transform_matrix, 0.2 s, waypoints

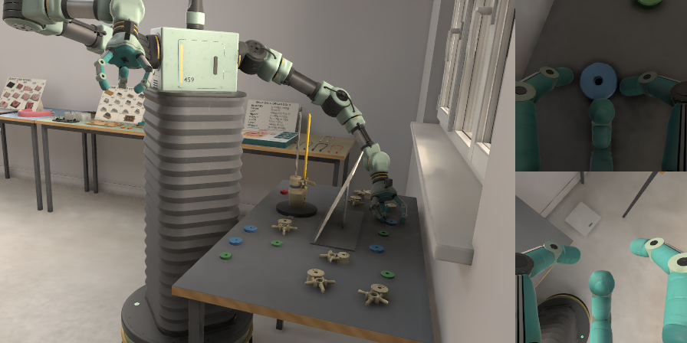R 526 -324 437, 58 -14 -80, -48 -85 -20, 50, tips 0 -34 139, 39 22 147, 18 -10 95. L 494 565 -1, 62 -18 -77, -1 -98 21, 47, tips 0 31 135, 38 -22 147, 18 11 95. Base. Camera 1555 -480 523, -87 43 -25, 43 90 5
right matrix: 0.655 -0.484 0.581 0.526 -0.506 -0.851 -0.140 -0.324 0.562 -0.202 -0.802 0.437; gripper: 0.050; thumb: 0.000 -0.034 0.139; index: 0.039 0.022 0.147; middle: 0.018 -0.010 0.095
left matrix: 0.785 -0.014 0.619 0.494 0.120 -0.977 -0.175 0.565 0.607 0.212 -0.766 -0.001; gripper: 0.047; thumb: 0.000 0.031 0.135; index: 0.038 -0.022 0.147; middle: 0.018 0.011 0.095
base: 0.000 0.000 0.000

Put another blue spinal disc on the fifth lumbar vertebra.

right matrix: 0.655 -0.484 0.581 0.526 -0.506 -0.851 -0.139 -0.324 0.562 -0.202 -0.802 0.437; thumb: 0.000 -0.033 0.139
left matrix: 0.786 -0.015 0.617 0.493 0.117 -0.978 -0.173 0.565 0.606 0.208 -0.767 -0.002; gripper: 0.044; thumb: 0.000 0.027 0.135; index: 0.034 -0.020 0.148; middle: 0.017 0.011 0.095
